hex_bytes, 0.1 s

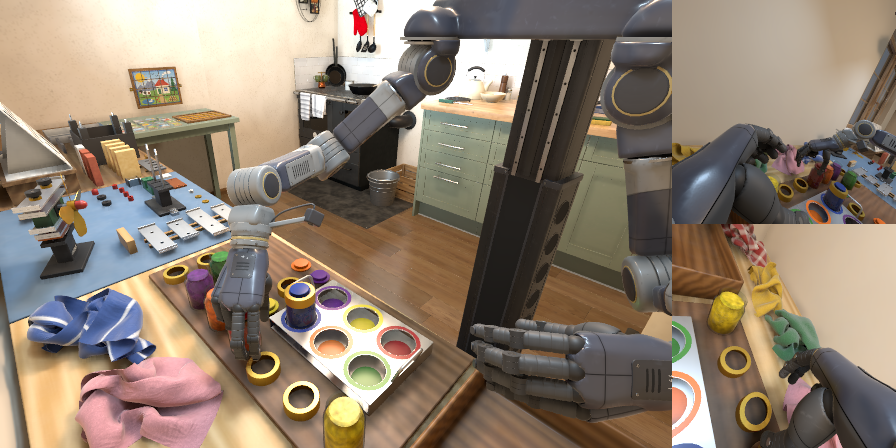R -128 422 420, 0 100 -2, -8 -2 -100, 67, tips 15 6 124, 24 88 125, 6 88 125, -10 39 63, -22 40 57. L 189 288 287, -59 38 71, 81 31 50, 76, tips 15 -1 124, 21 -92 125, 4 -92 125, -13 -93 122, -28 -94 107. Base. Camera 524, 0 47 88, 100 0 0

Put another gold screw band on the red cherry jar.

7FB8038A28008008004CE8008008008008008008008008008017FF8107F67FF814800800800800800800360800800800800800800800800800800800800800800800800800800
